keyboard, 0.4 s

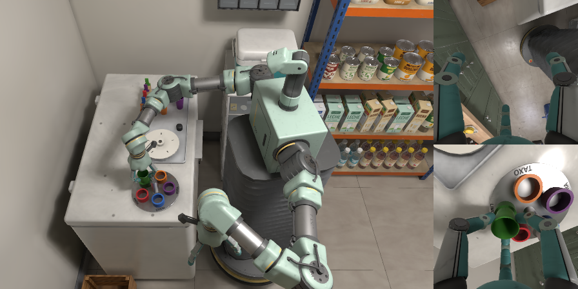R -270 1200 757, 0 100 0, 44 0 -90, 40, tips 0 -29 146, 23 14 146, -24 14 146. L 18 986 380, 0 100 0, -21 0 98, 142, tips 0 82 147, 71 -41 147, -71 -41 147. Base. Camera 1275, 3 79 61, 100 -3 0

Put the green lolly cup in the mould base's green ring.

R> r13 z10 thumb 0 -10 2 index 10 6 2 middle -9 6 2
